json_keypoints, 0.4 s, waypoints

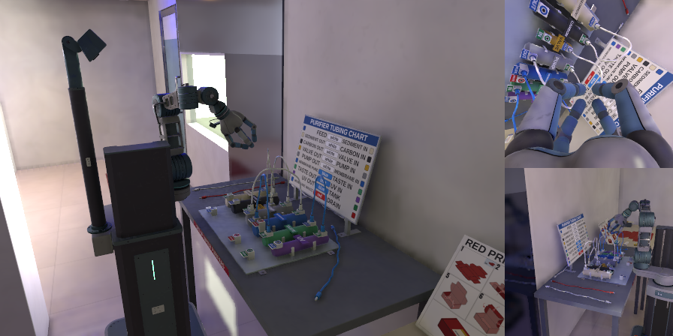R -105 -445 352, 1 -64 -77, -19 -75 63, 22, tips 0 -21 157, 21 0 158, 0 21 157, -21 0 157. Base. Camera -1452 112 728, 87 -37 -32, -39 -92 -2
{"arm": {"points": [-105.9, -367.8, 444.3, -100.6, -428.8, 338.9, -108.8, -460.8, 365.6], "thumb": [0.0, -20.6, 157.3], "index": [20.9, 0.0, 157.8], "middle": [0.0, 20.9, 157.3], "ring": [-20.9, 0.0, 157.1]}, "base": [0.0, 0.0, 0.000]}

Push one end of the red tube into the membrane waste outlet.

{"arm": {"points": [-5.1, -364.0, 445.0, 9.7, -429.8, 343.5, -15.9, -455.6, 365.3], "thumb": [0.0, -20.9, 157.4], "index": [21.1, 0.0, 157.4], "middle": [0.0, 20.8, 157.3], "ring": [-20.7, 0.0, 157.3]}, "base": [-0.1, 0.0, 0.000]}
